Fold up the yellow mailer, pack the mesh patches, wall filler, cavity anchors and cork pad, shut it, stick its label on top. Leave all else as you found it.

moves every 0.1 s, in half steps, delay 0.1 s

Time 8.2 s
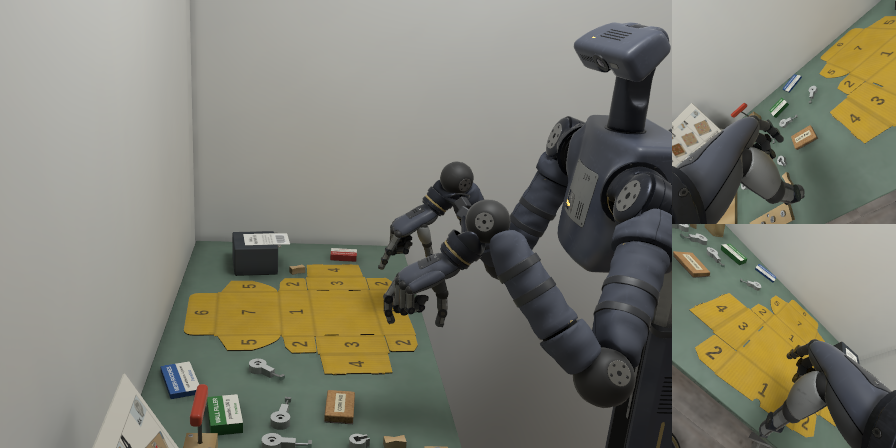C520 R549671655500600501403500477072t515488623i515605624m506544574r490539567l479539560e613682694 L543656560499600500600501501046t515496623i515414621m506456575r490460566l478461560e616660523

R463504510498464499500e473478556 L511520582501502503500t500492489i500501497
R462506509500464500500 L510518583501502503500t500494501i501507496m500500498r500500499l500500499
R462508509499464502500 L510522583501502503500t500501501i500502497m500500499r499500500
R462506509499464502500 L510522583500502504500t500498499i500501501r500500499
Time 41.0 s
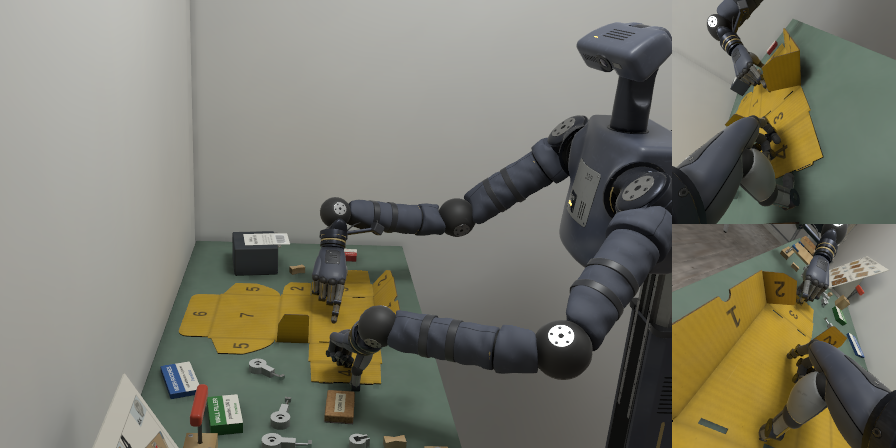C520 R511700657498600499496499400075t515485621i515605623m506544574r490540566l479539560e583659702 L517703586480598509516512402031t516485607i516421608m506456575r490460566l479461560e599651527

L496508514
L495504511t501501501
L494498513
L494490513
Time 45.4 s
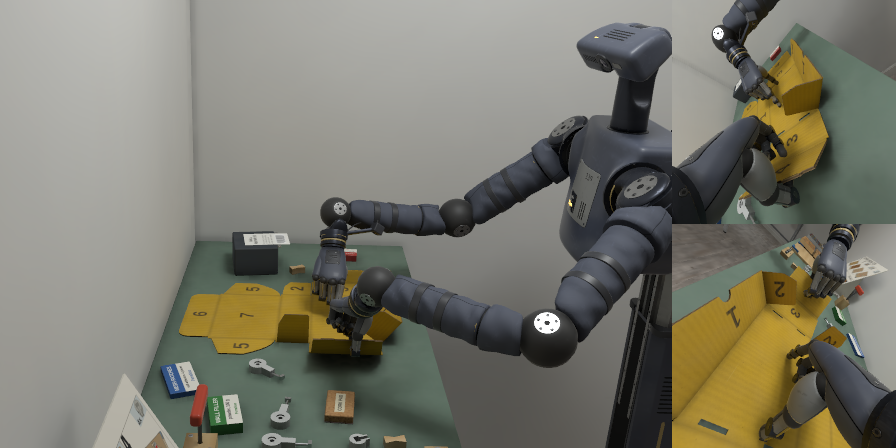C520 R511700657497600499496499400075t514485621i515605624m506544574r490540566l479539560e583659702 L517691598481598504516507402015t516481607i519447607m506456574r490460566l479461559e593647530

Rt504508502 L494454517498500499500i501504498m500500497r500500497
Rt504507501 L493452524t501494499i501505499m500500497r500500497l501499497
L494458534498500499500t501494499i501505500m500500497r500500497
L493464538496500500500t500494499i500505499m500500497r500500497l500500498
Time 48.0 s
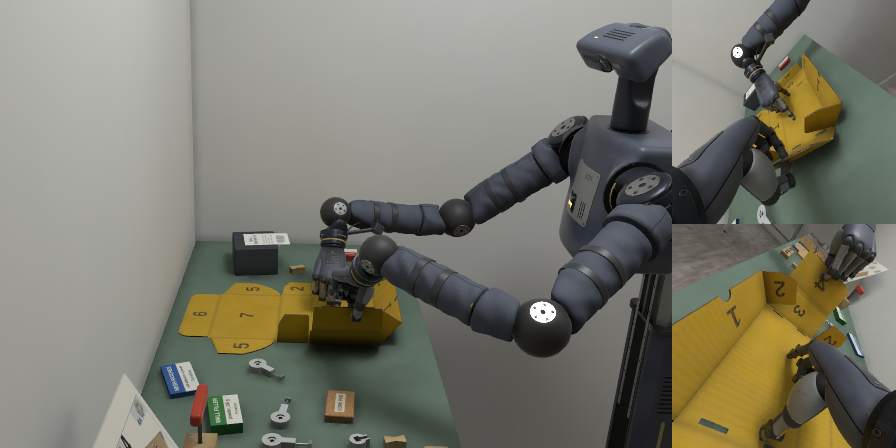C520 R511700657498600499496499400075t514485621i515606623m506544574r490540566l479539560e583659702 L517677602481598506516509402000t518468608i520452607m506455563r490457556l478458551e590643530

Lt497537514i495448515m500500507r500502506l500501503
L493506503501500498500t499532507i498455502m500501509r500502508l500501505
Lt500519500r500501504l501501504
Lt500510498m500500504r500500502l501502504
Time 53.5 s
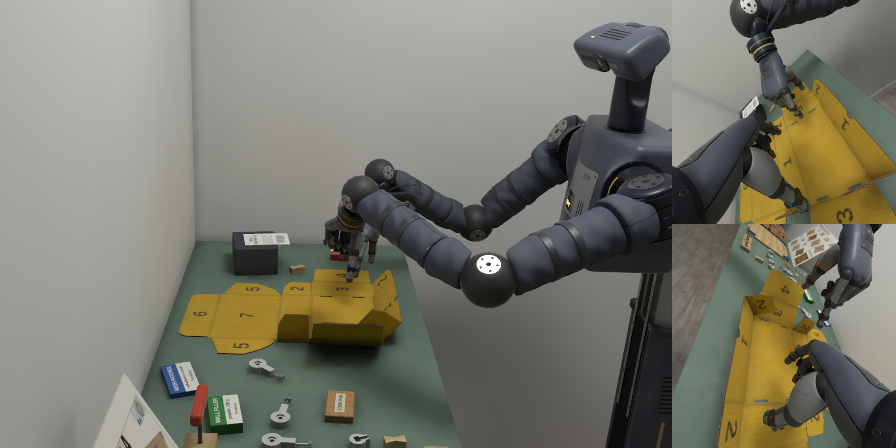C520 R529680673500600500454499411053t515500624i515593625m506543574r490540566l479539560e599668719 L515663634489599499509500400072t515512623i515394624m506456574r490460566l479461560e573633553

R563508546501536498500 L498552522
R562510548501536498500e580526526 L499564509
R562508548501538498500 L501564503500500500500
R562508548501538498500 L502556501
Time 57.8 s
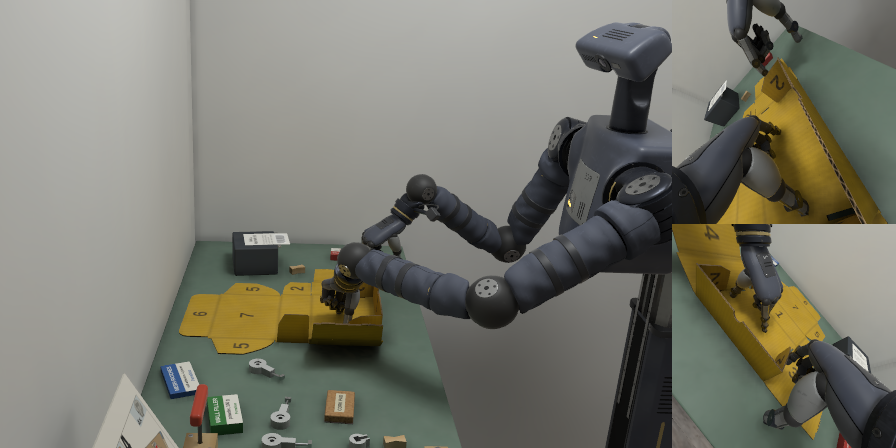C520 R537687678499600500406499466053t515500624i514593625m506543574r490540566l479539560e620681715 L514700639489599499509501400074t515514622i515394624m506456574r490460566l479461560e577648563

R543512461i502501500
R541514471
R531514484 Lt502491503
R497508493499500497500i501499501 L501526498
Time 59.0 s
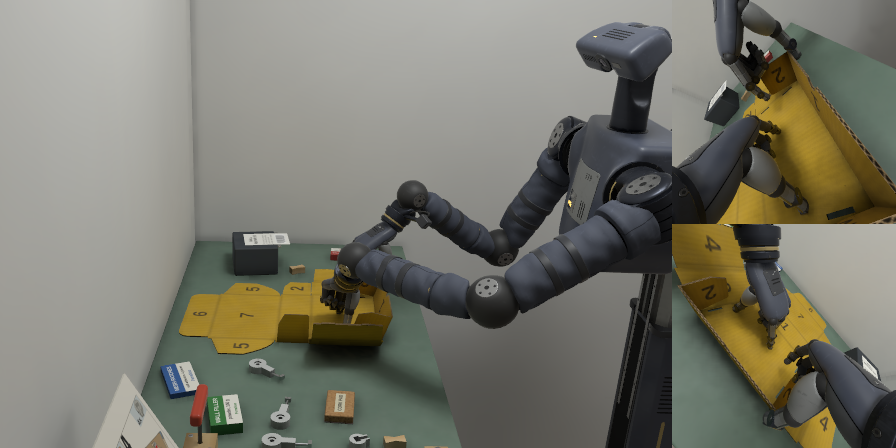C520 R529687669500600500406500465054t515499624i515593626m506543574r490540566l479539560e613679707 L514700639488599499509500400073t515513623i515393623m506456574r490460566l479461560e577648563

Li501501501
Rt499502501
Lt503490503i501502501
hold
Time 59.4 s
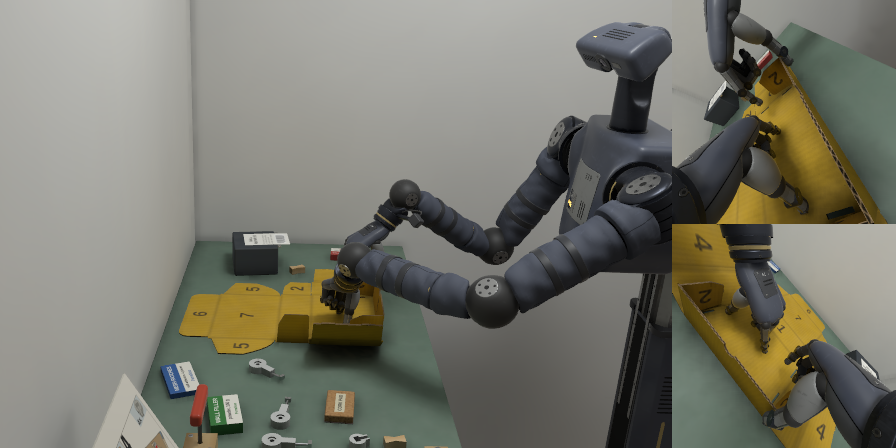C520 R526687669500600500406500465054t516499624i515593626m506543574r490540566l479539560e610679707 L514700639489599499509500400073t515513623i515394624m506456574r490460566l479461560e577648563

Rt499503500
R502494501t499499500i500494496 Lt503489503
R515476502i500489488
R511460509499494502500t500497500i501488483
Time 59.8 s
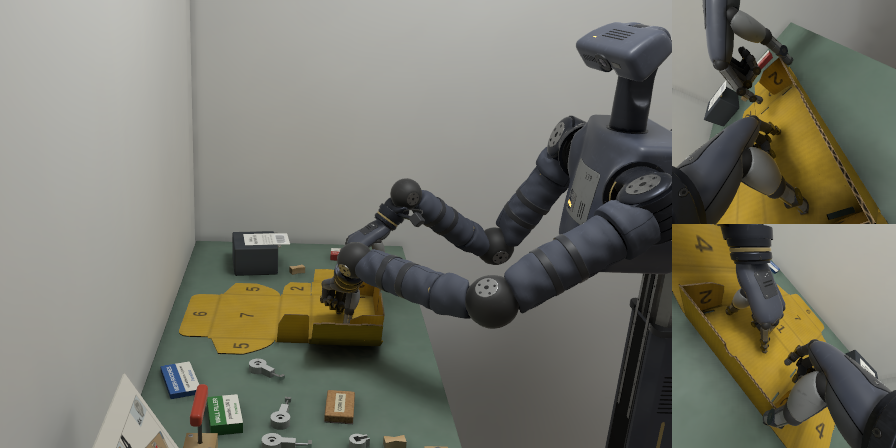C520 R527686669500600500406500466052t515499625i515588624m506543574r490540566l479539560e610679707 L514700639489599499509500400073t515513623i515394624m506456574r490460566l479461560e577648563

R491456523501482503500t501509500i501492499m500500499r500500499l500500499
R471468536501472505500t501525499i501489505m500500497r500500497l500500497
R460488546503466507500t502539495i502480502l501500497
R456502548500464507500t500496499i500505496m500500501r500500501l501500501 Lt503488503
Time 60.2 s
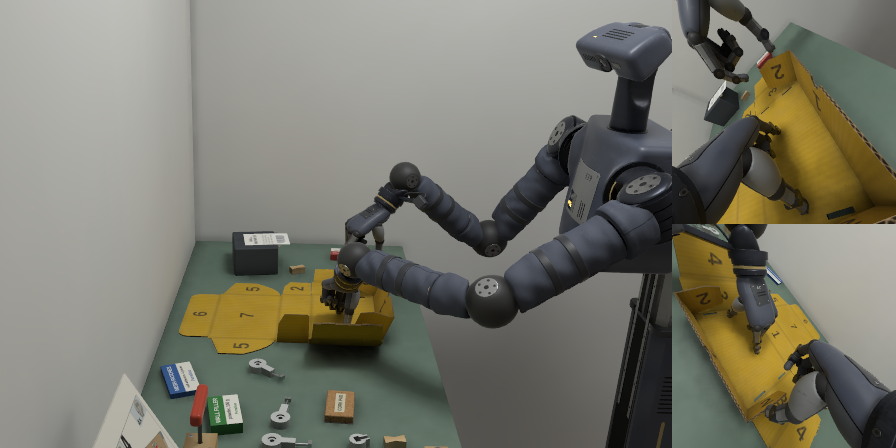C520 R525678675496600501412497452030t515513625i516574619m506544572r490540564l478539558e607675712 L514700639489599499509500400073t515513623i515394624m506456574r490460566l479461560e577648563

R453508546500464507500t500487496i499511493
R449514541500464507500t500487490i498513494l500500502
R443518536500464507500t501505486i500502498 Li501502501
R437524527500464507500t501514496i502489497m500500498r500501498l500500498
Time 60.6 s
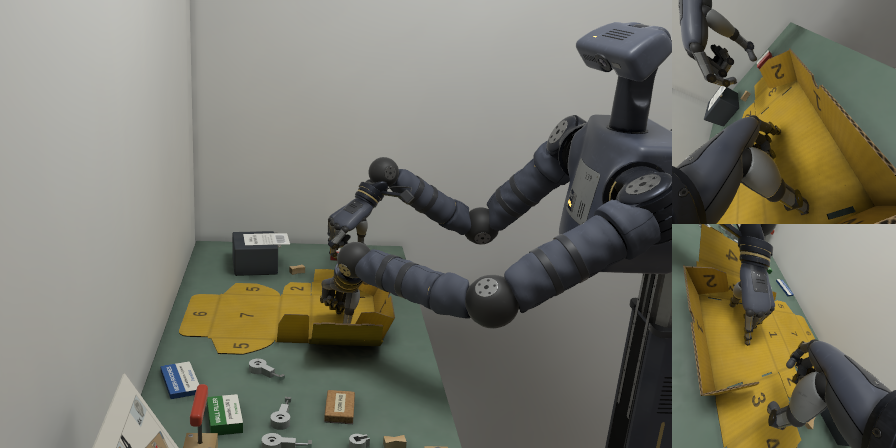C520 R515679684491600500429493430034t516512617i515580611m506543574r490540566l479539559e603670719 L514700639489599499509500400073t515513623i515394624m506456574r490460566l479461560e577648563

R430530518499462509500t499496500i500499497m500500501r500501500l500500501 Lt503487504
R426534513499462509500t500498495i500502498m500500501r500500501l500500501
R423536511500464507500t499496493l500500501
R427542512500466507500t500500494i500502499
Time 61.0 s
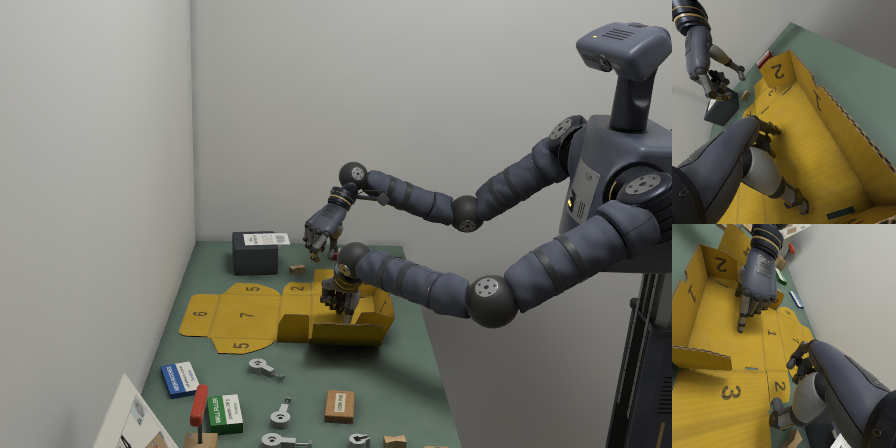C520 R501685688486599496451489413030t516515611i516578609m506543574r490540566l479539560e593662719 L514700639488599499509500400073t515513623i515394624m506456574r490460566l479461560e577648563

R437552511499470506500
R451560507500478504500
R472558504501488503500
R491552504 Li501503501
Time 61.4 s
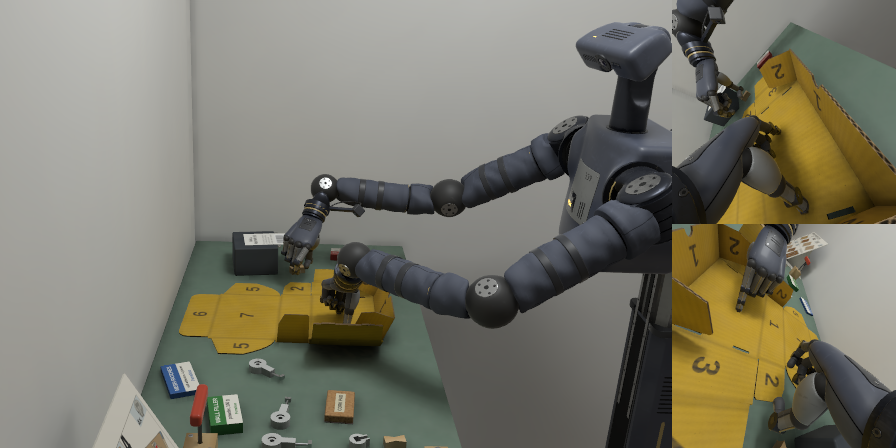C520 R489695689483598492469487406030t516515608i516578608m506544574r490540567l478539560e579650713 L514700639489599499509500400073t515513623i515394624m506456574r490460566l479461560e577648563

R498532503 Lt502487503
hold
hold
hold
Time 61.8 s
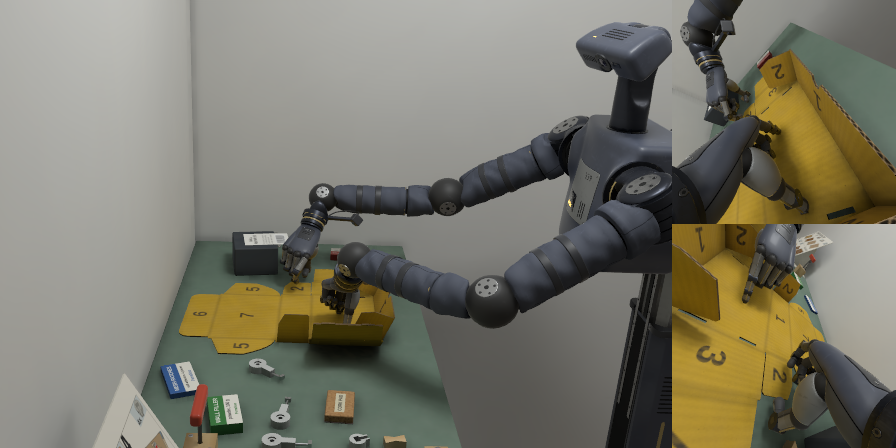C520 R489700689483598492470487405030t516515608i516578608m506544574r490540567l478539560e578649711 L514700639489599499509500400073t515513623i515394623m506456574r490460566l479461560e577648563

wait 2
R492508502
Li501504501
Lt503486504
hold
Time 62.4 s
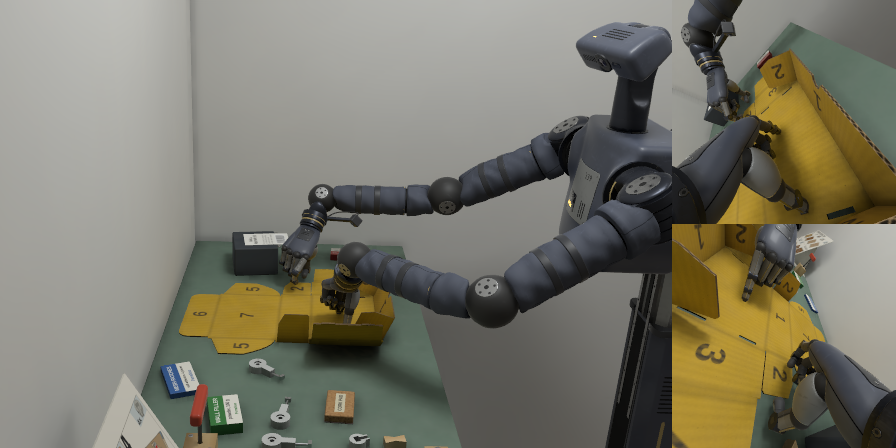C520 R489700689483598493470488405030t516515608i516578608m506544574r490540567l478539560e577648710 L514700639489599499509500400073t515513623i515394623m506456574r490460566l479461560e577648563

R496504502 Li500506502
Lt502486504i500508503
Li501509503
L501532498
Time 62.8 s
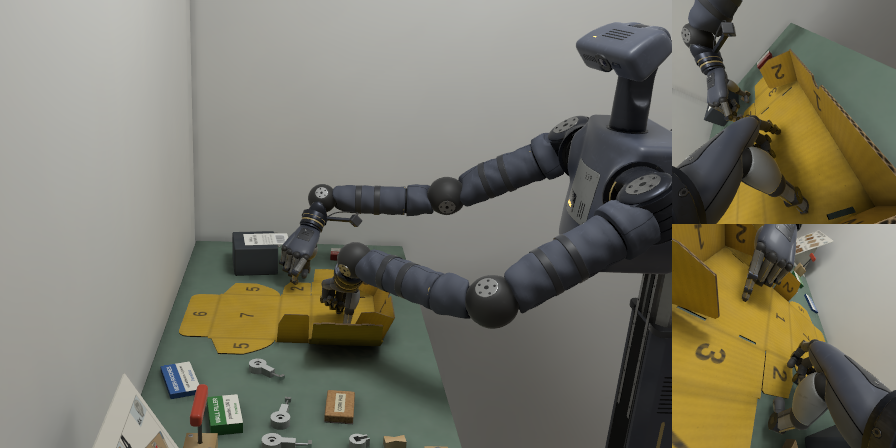C520 R489700690483598493470488405030t516515608i516578608m506544574r490540567l478539560e577648710 L514700639489599499509500400072t515512623i515394623m506456574r490460566l479461560e577648563

L499542497i501509502
R496510500 L500550496i501509502
R495520497 L500550496t503484504i501510502
R494526491 Li502511503
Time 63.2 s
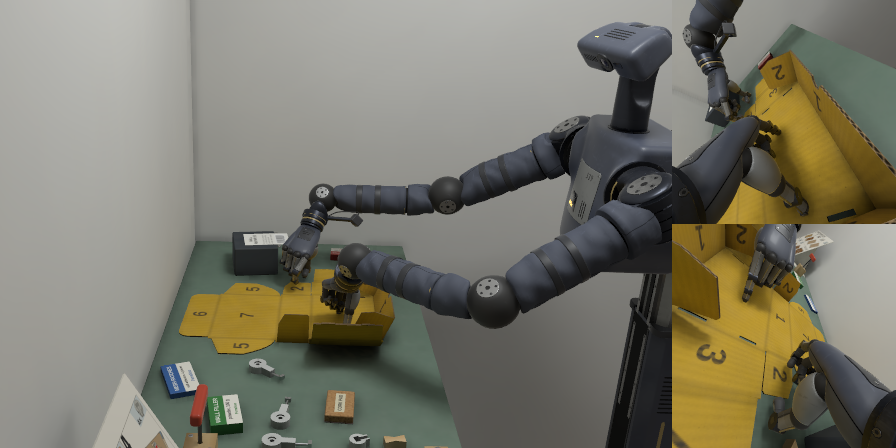C520 R489700689483598493470488405030t516515608i516578608m506544574r490540567l478539560e577648710 L515700639488599500509502400073t514514622i515395623m506456574r490460566l479461560e577648563

R491522488 Li502512504
R491514488 Lt504482505i502513504
R491508488 Lt504481505
R492504486
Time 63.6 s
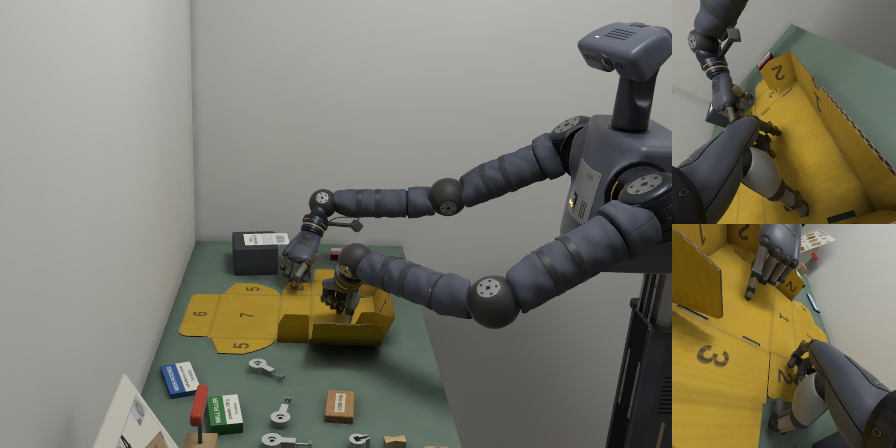C520 R489703688482598493470488405032t516514608i516578608m506544574r490540567l478539560e577648709 L515700639488599501509502400074t514515622i515396624m506456574r490460566l479461560e577648563

R493498489 Lt504480505
R493490489 Li503512503
R491482488t502504498 Lt505479505
R493474481
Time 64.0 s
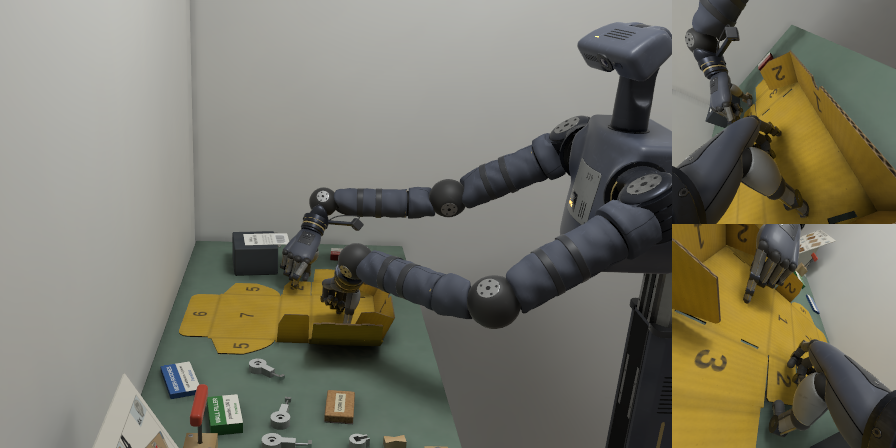C520 R489701687483598493470488405034t514512609i516578608m506544574r490540567l478539560e578649709 L515700640488599501509502400074t514515622i515397624m506456574r490460566l479461560e578648563

R492466471t502505497 Lt505478505
R492462460t502506497
R492464444t503506497 Lt505477506
R493478430
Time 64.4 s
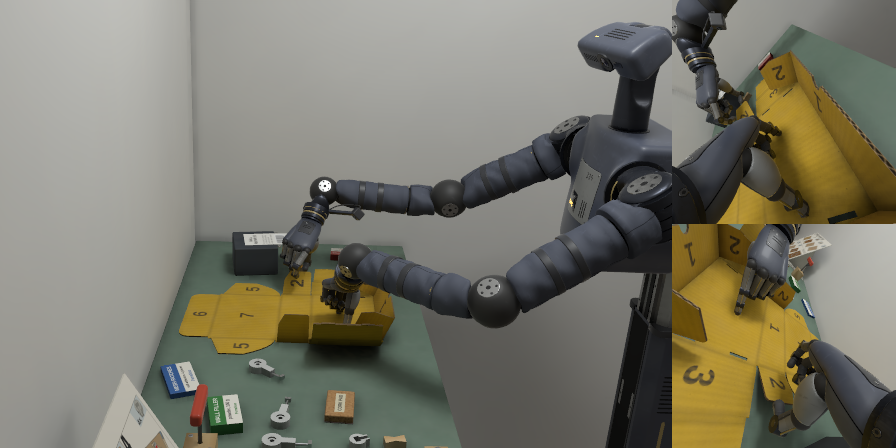C520 R489692684482598493470488405033t515513608i516578608m506544574r490540567l478539560e578649709 L514700640488599501509502400074t515515622i515397624m506456574r490460566l479461560e578648563

R491498422t502504498 L500550493t505476506
R491518427 L499550495
R491534434t501499500 Li503513503
R493546442t500496501
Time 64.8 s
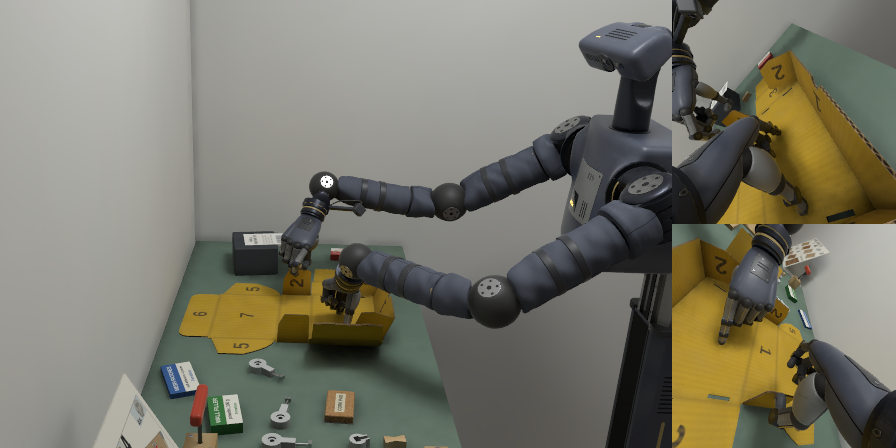C520 R489687669483598493470488405025t517521605i516578608m506544574r490540567l478539560e577650704 L515700639488599500509501400072t514513622i515395624m506456574r490460566l479461560e577648563

R493556451t499495502
R493556461t499496501 L500550496t505479505
R492556474t499496501
R492536490t499497501 Li502514504
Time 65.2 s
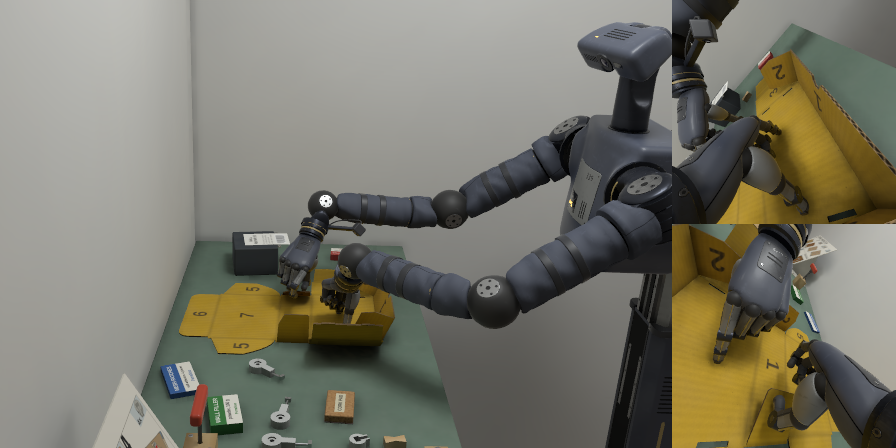C520 R489696658483598493470488405029t517517607i516578608m506544574r490540567l478539560e578653697 L514700639488599500509502400073t515513622i516395624m506456574r490460566l479461560e577648563

R491496506
R493466524 L501550494t505478504i502513503
R491454537
R492456547499502497500
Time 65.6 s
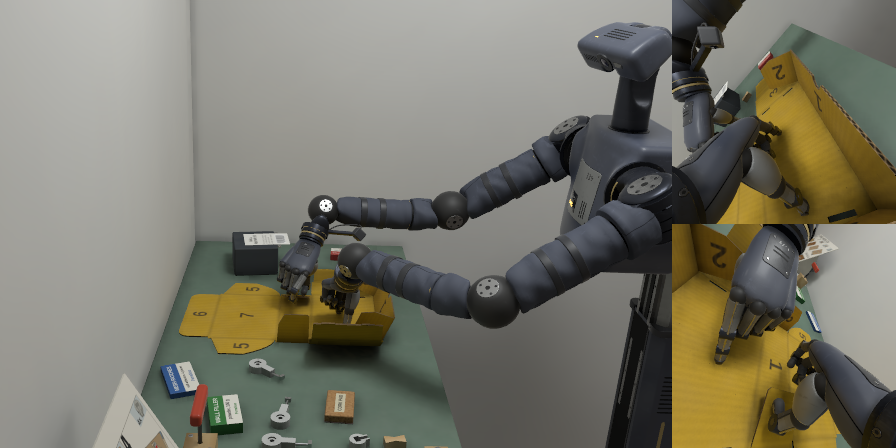C520 R489695658483598493470488405032t516514608i516578608m506544574r490540567l478539560e578653698 L514700639488599500509501400073t515514622i516396624m506456574r490460566l479461560e577648563

R493460554499506495500t500501500
R493466557496512488500 Lt504477505i502514504
R492472551494520480500 Lt505476505
R493478545493526477500 Li502513503
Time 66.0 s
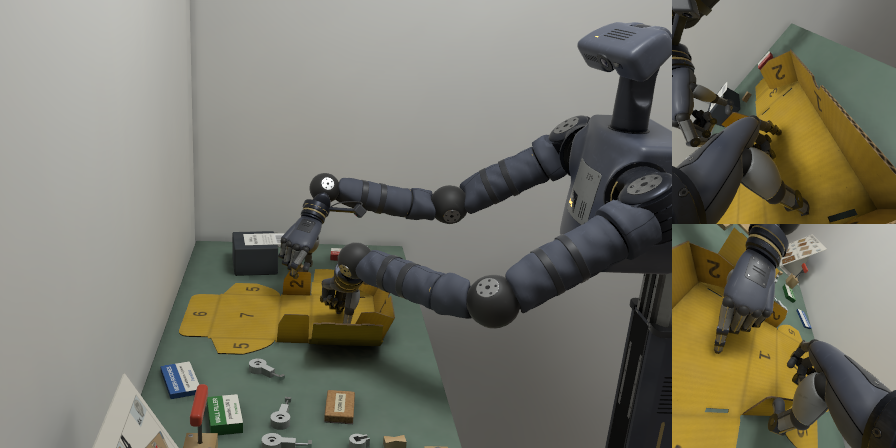C520 R490685669486599492465487407031t516514608i516578608m506544574r490540567l478539560e578651704 L514700639488599500509501400073t515514622i516396624m506456574r490460566l479461560e577648563

R495482539491526476500 Lt504476505
R495486532490528478500
R493490519488528481500
R495496511485530482500 Li502514503
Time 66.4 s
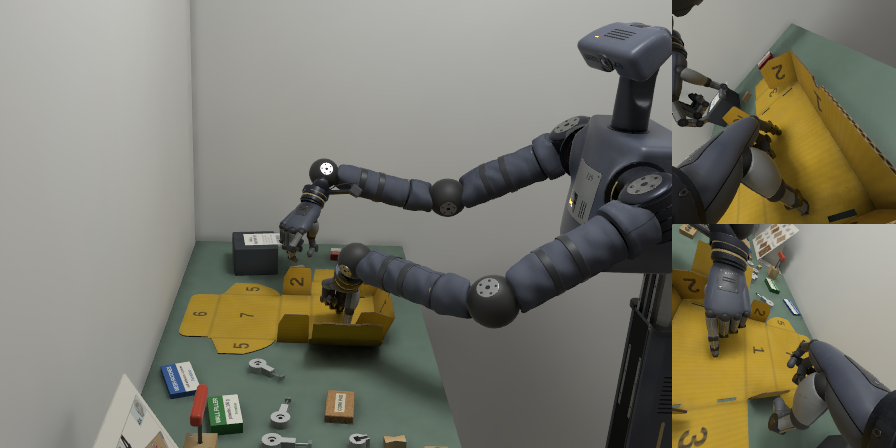C520 R491679677500599487446489417031t516515608i516578608m506544574r490540567l478539560e577648708 L514700639488599500509501400073t515514622i516395624m506456574r490460566l479461560e577648563

R494498506484530483500
R495500501483530485500 Lt504477505i502514504
R494500499485530486500 Lt504478505i502515504
R495504497485530486500 Lt504479505i502514504
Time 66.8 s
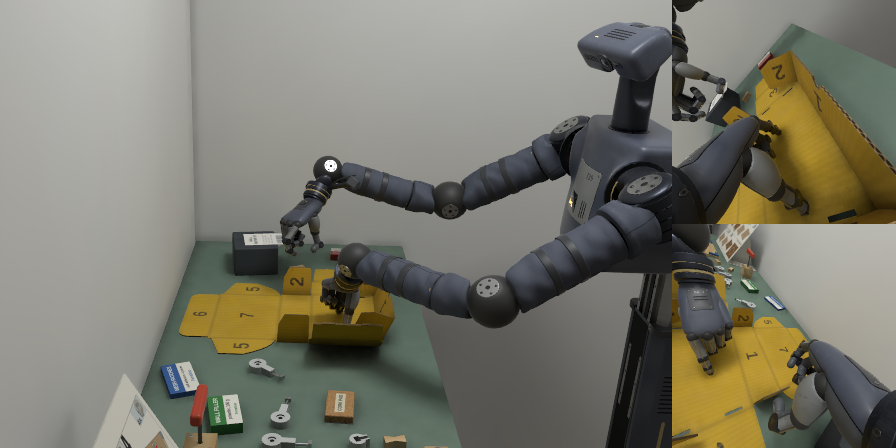C520 R491677678507597475427487432031t516515608i516578608m506544574r490540567l478539560e579651709 L514700639488599500509501400073t515514622i515396624m506456574r490460566l479461560e577648563

R496502495482530487500 Lt504480505i502513503
R497504493482530487500
R494504494484530488500
R494504494484530488500
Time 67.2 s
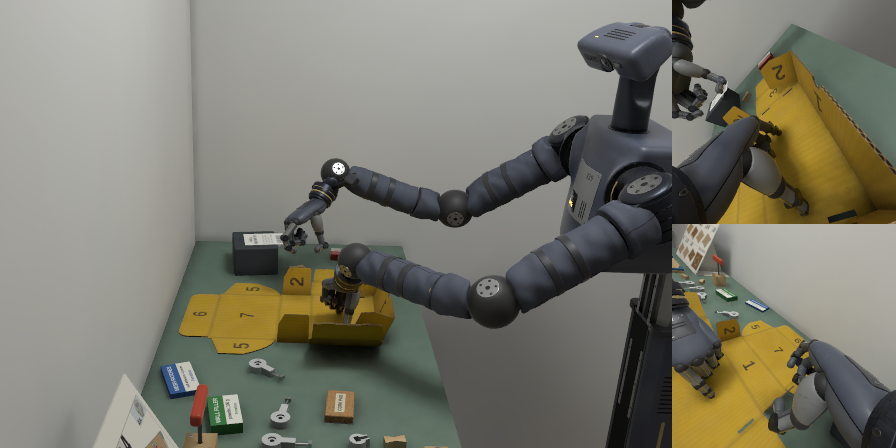C520 R492676676508592461413488452031t516515608i516578608m506544574r490540567l478539560e583656709 L514700639488599501509502400073t515514622i515396624m506456574r490460566l479461560e577648563

R497504493482530487500 Lt504480505
R497502493482530487500
R497502493482530487500
R496504495483530485500
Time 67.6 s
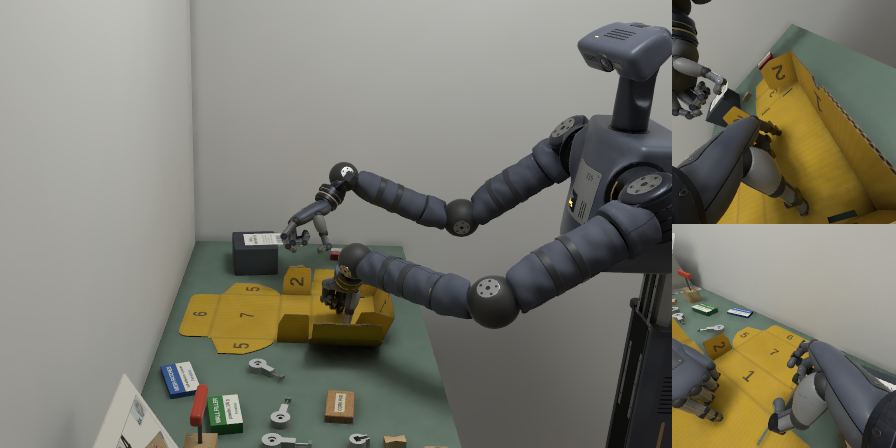C520 R493675674506586449404491474031t516515608i516578608m506544574r490540567l478539560e587662707 L514700639488599501509502400073t515514622i515396624m506456574r490460566l479461560e577648563

R496506495485530486500
R497502493484530488500e520520498
R498504492482530487500
R496504495486524489500e516514500 Lt504479505
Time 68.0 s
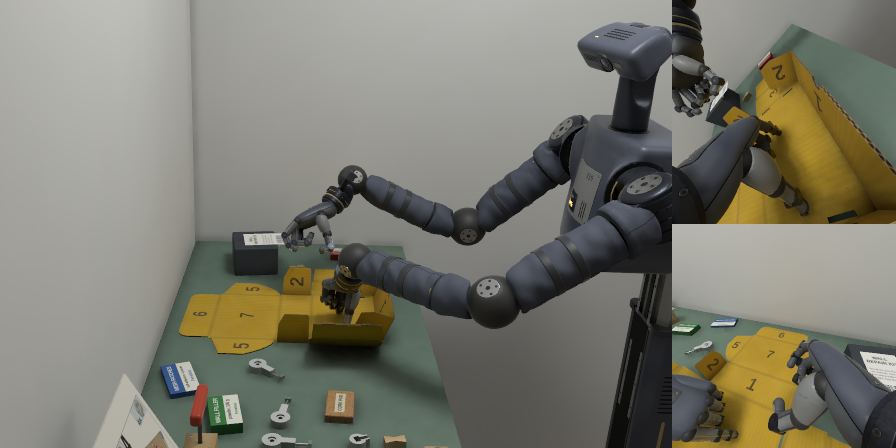C520 R494674672500578438400498497031t516515608i516578608m506544574r490540567l478539560e591666706 L514700639488599501509502400073t515514622i515396624m506456574r490460566l479461560e577648563

R492506498493514493500 Li502513503
hold
hold
hold
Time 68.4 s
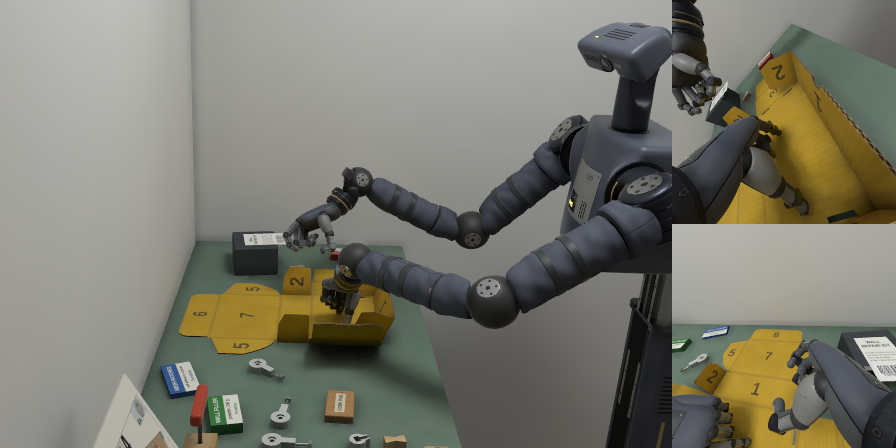C520 R494673671496574433400503509031t516515608i516578608m506544574r490540567l478539560e594668705 L514700639488599500509502400073t515514622i515396624m506456574r490460566l479461560e577648563

hold
hold
R490510501
R488510500
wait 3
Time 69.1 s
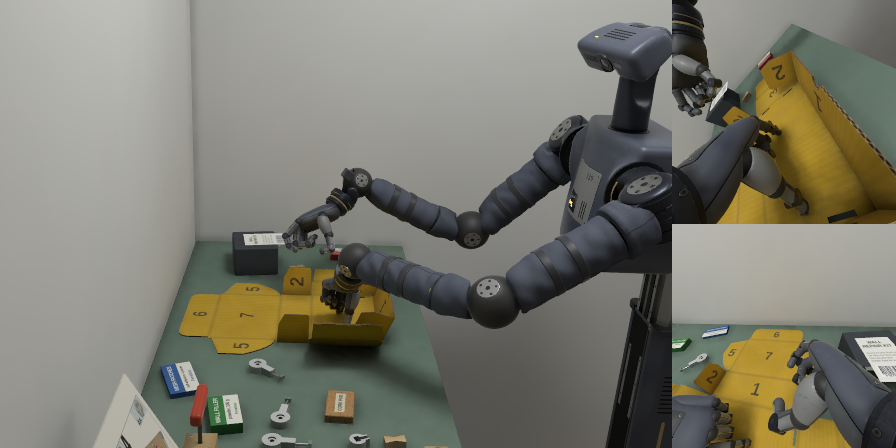C520 R494674671496574433400503509031t516515608i516578608m506544574r490540567l478539560e593668705 L514700639488599500509502400073t515514622i515396624m506456574r490460566l479461560e577648563

Rt500499502i500503502m500500501
Rt501489509i500515505m499505515r499501505l501500502
Rt502474511i502530505m498530536r498512531l500501518
Rt500461504i504540499m498560538r496548547l496524542 Lt505478505
Rt498460490i505535494m499573520r497580534l490564537
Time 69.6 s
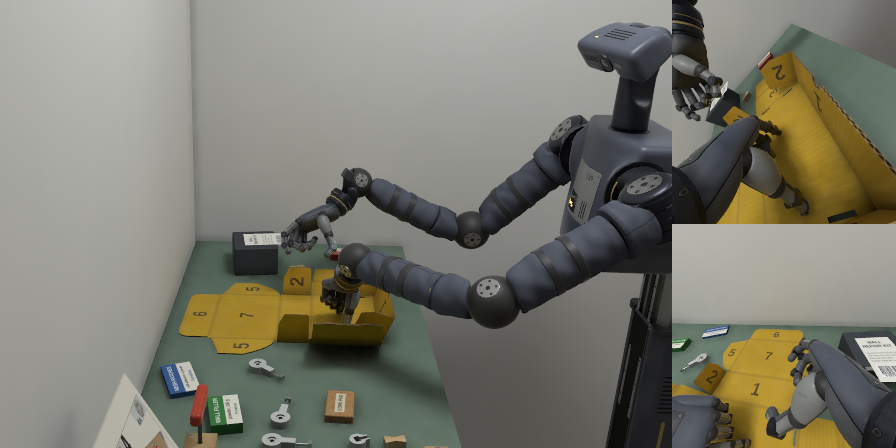C520 R494674671496574433400503509067t517497618i516601614m505558602r489544586l479538571e593668705 L514700639488599500509502400073t515514622i515396624m506456574r490460566l479461560e577648563

Rm500560498r499578507l490579509
Ri502509496m500530491l492561484
Rt501492493m500513494r501518491l499528480
Rl501510489
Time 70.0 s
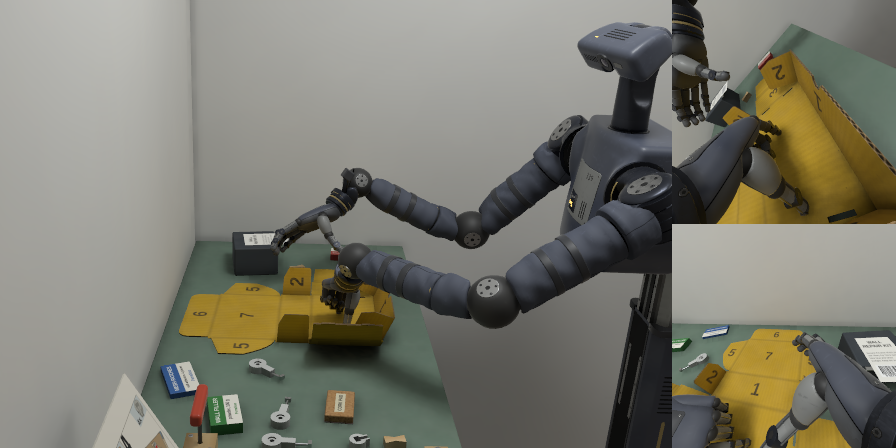C520 R494674671496574433400503509096t515464607i521629607m504627609r487628607l468619590e593668705 L514700639488599500509501400073t515514623i515396624m506456574r490460566l479461560e577648563

hold
hold
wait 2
R489530503t500505505i500495505m500495505r500495504l501496504
R489554503 Lt504478505
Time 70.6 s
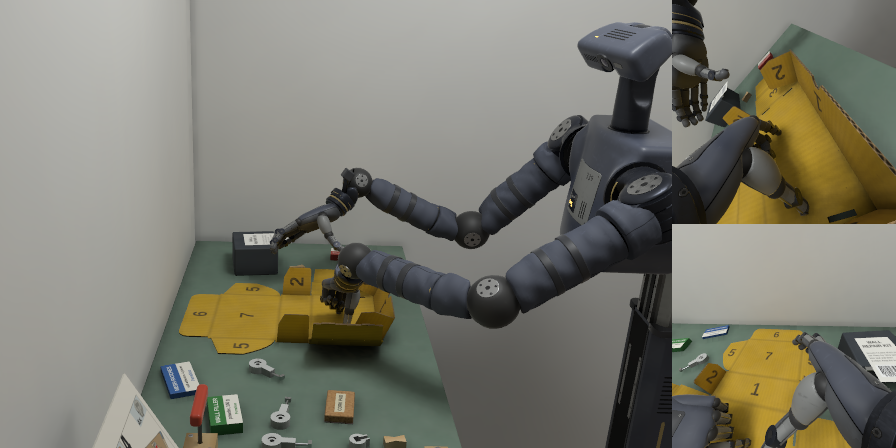C520 R494674671496574433400503509096t515464606i521630607m504630608r487631605l470623586e593668705 L514700639488599500509501400073t515514623i515396624m506456574r490460566l479461560e577648563

R491570504i500494504m500494504r500495504
R491570504t500503503i500496503m500496503r500496504e516508517
R498564503t500503502e518508520
R509550505t500501499i500499501m500499500
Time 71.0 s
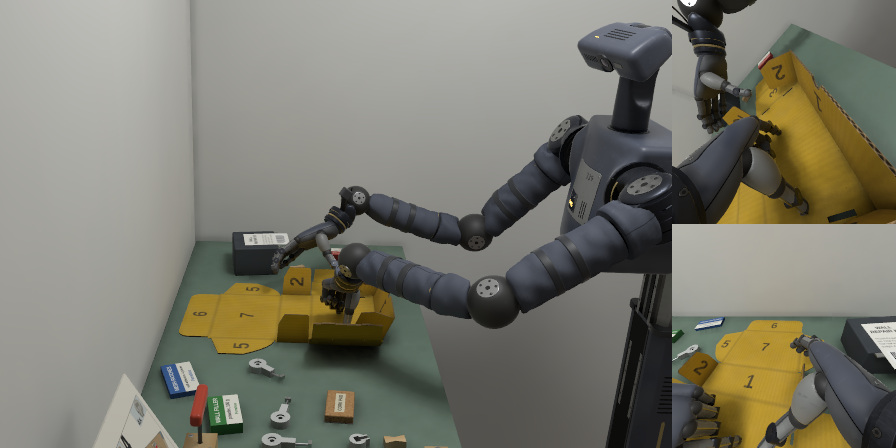C520 R494687671497574433400503509096t515469612i521623613m504624614r487625610l472616593e596670706 L514700639488599500509501400073t515513623i515396624m506456574r490460566l479461560e577648563

R515528502t500506503i500495503m500497501r500499500
R518510502t500500501i500499500m500499500
R516496500t500504503i500497502m500498501
R514490499499498497500t500508504i500495502m500497501r500494505l500498502 Lt505477505
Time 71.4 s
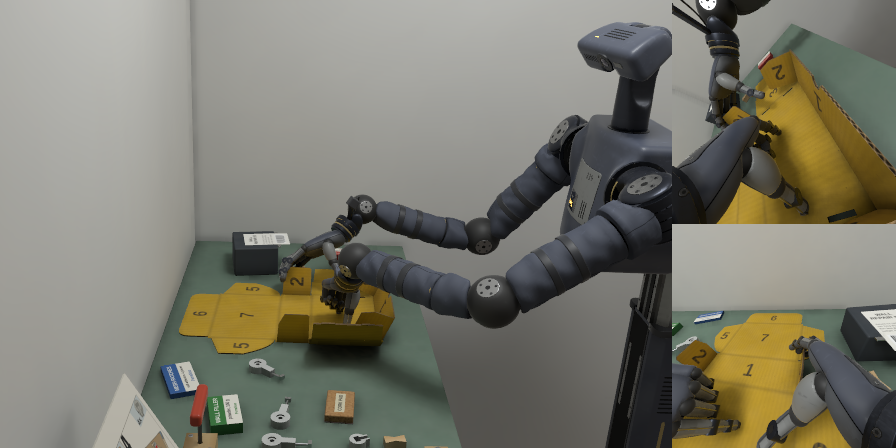C520 R498690671496574433400503509096t515473614i521620614m505623614r487624610l472616593e601673708 L514700639488599500509501400073t515514623i515396624m506456574r490460566l479461560e577648563

R517484499500498496500t500511505i500493503m499495502
R524482498500500496500t500496498i500504498m499500501r502499500l499503497
R532482498499500495500r502500499
R535482500498500492500r503500499
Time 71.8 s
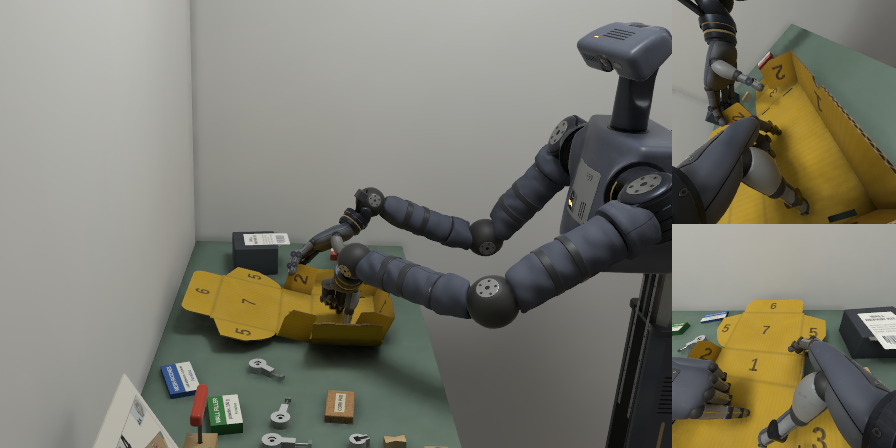C520 R504686671497574433400504509096t515477616i521618615m506624614r485625611l472616593e604674710 L514700639488599500509501400073t515514623i516396624m506456574r490460566l479461560e577648563

R535484500499500490500m497498501r504497501 Lt504477505
R538488500498500487500t500499499m497496501r504495502
R539498501498500487500m496496501r504494502l500502498
R541506502m496495502r505493503
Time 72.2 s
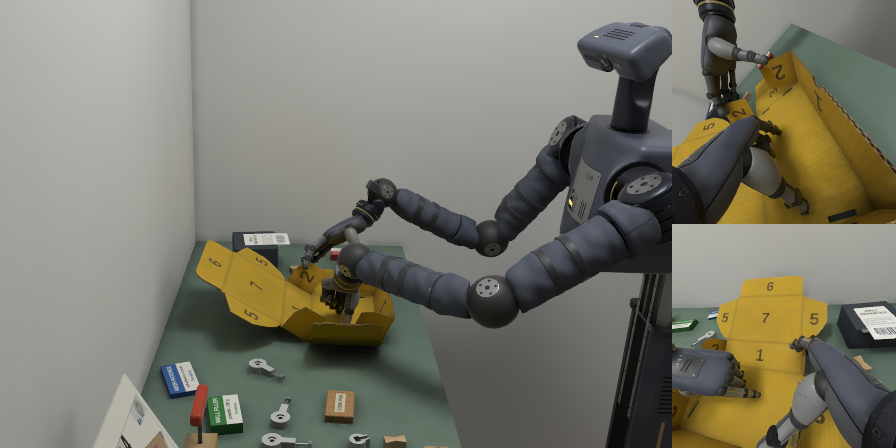C520 R513681671502574433401510509096t515471613i521622614m506625614r486627609l471617592e608676712 L514700639488599500509501400073t515513623i516396624m506456574r490460566l479461560e577648563

R542516500m495496502r505492504
R540526499499500497500m494496502r505491504
R535534500499500502500m494496501r504491505
R528540501499498506500m493497501r504490505
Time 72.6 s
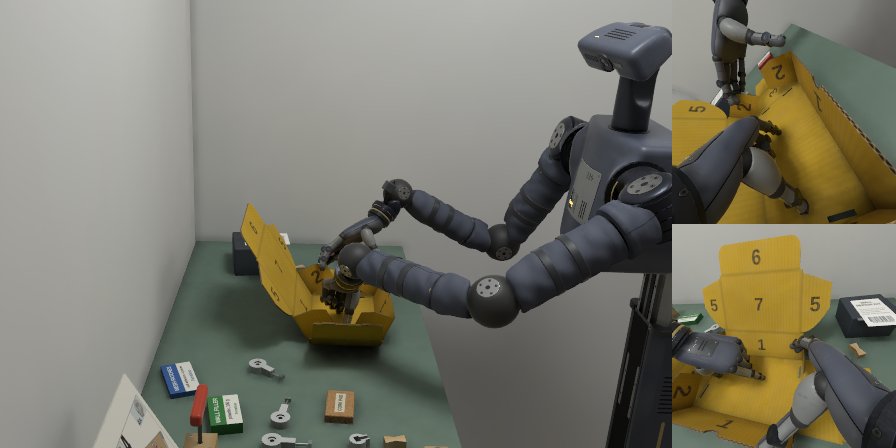C520 R522682671501574433401509509096t515471613i521622614m507622615r487627608l471619591e615679714 L514700639488599500509501400073t515513623i515395624m506456574r490460566l479461560e577648563

R514540499500498512500m493498500r505490505
R504536498500500516500m492500500r505489505
R498534499500500519500r505489506
R497532498500500516500m491502499
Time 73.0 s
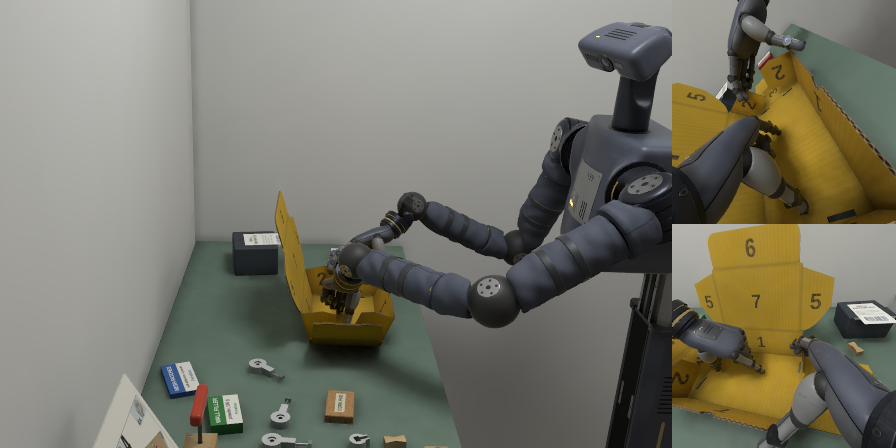C520 R526686671490575434401494509096t515471613i521622614m507620616r487625609l471619591e626682714 L514700639488599500509501400073t515513623i515396624m506456574r490460566l479461560e577648563

R496526500499500509500r505489505
Rm490503499r506489505
Rt497502501m491503498r507489505
Rm491504498
Rt496501500i500498502m492501500l500498502
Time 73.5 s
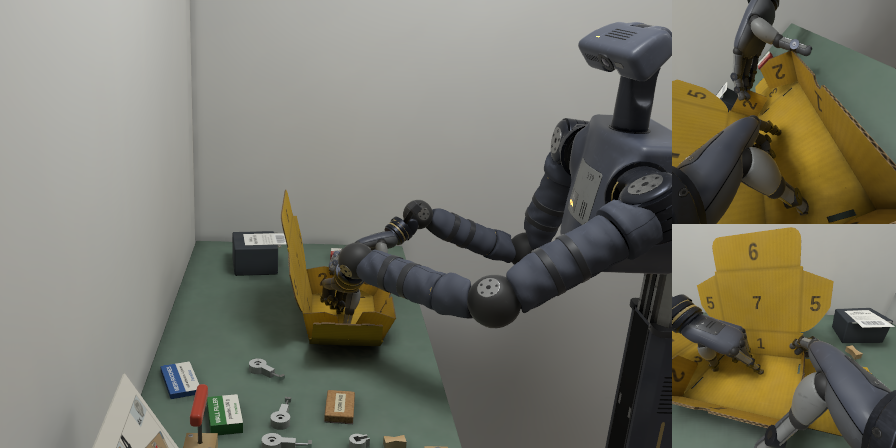C520 R527688671484574435401486509096t518470613i521622614m505620616r485624610l471619591e632684713 L515700639488599500509501400073t514513623i515395624m506456574r490460566l479461560e577648564

R490518501498498496500t497500500i500489508m497492507r504487508l501490508
R488516504i500487509m498489508r503486509l501488509
R487518506t498501500i500485508m498488507r502486509l500489508 Lt506477505
R487518506i500486505m497487504r502485507l499493505
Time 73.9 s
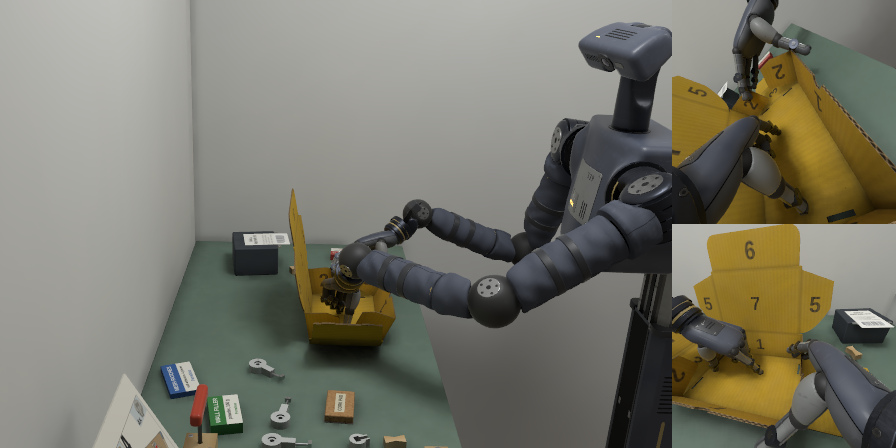C520 R526688672484574435401486509096t518470613i521612621m507612623r486618616l473606601e631683714 L515700639488599500509501400073t514513623i515395624m506456574r490460566l479461560e577648564

R487518506i500493503m497489502r502485505l499495503
R487518506t497500500m497496501r502486503
R485520505t497502501i500497501r502486502l500497502
R485520505t497506504i500493501m497501500r502488502l500497502
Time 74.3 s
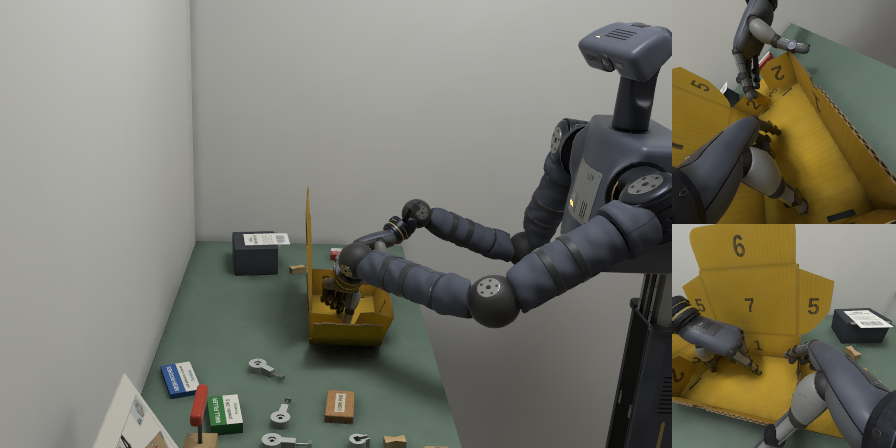C520 R526688672484574435401486509096t518467610i521603625m507600626r486608620l472600605e631683714 L515700639488599500509501400072t514513623i515395624m506456574r490460566l479461560e577648564

R485520505 Li503514504
R484522504
R484524504r502492501 Lt507478504
hold
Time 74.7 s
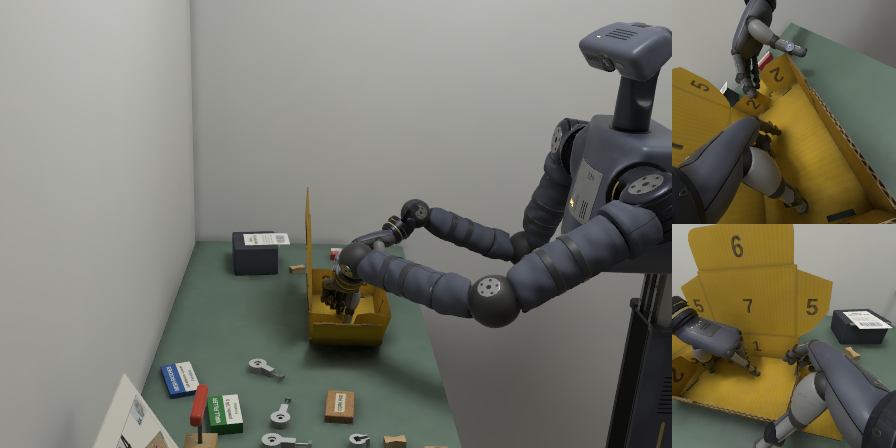C520 R525688673483574435401485509096t519471613i521596626m508597626r486603621l472597606e631683714 L515700639487599500509501400072t514513623i515395624m506456574r490460566l479461560e577648564

Rt497504502i500498500m496502500r502492501l501499501
Rt498504502 Li503513503
Rt499504502
Rm496503500r502493501 Lt507477505
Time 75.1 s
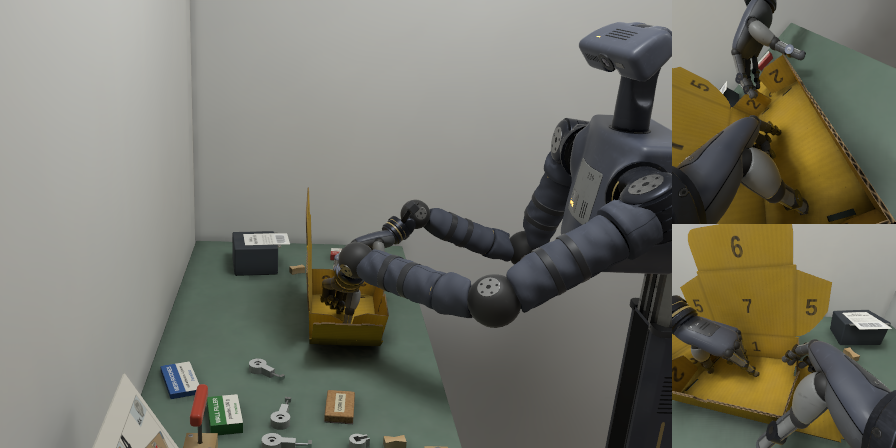C520 R525688673482574435402484509096t516474615i521594626m508595626r486600621l473594607e631683714 L515700639487599500509501400073t515513622i515395624m506456574r490460566l479461560e577648564

Rl499501500
R486522501t500502501 Li503514504
R481520500i500499500m496503499
R478520501t500503501r502494501l500499500
